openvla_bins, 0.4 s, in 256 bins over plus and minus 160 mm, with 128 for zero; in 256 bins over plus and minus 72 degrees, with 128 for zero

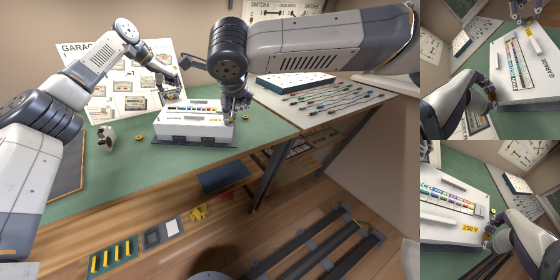R 62 -70 441, 1 75 66, 41 -60 68, 22, tips 16 27 125, 24 64 125, 6 64 125, -10 42 56, -22 42 51. L -159 -180 569, 0 75 66, -96 19 -22, 22, tips 15 -27 125, 24 -64 126, 6 -64 125, -10 -43 56, -22 -42 51. Base. Head -2 41. Camera 337, 0 -75 -66

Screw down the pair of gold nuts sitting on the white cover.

128 129 128 128 75 82 74 128 126 128 128 129 128 128 130 128 128 128 130 128 127 129 128 128 128 128 74 81 76 128 130 128 128 126 128 128 126 128 128 130 131 129 130 130 128 128 128 128 128
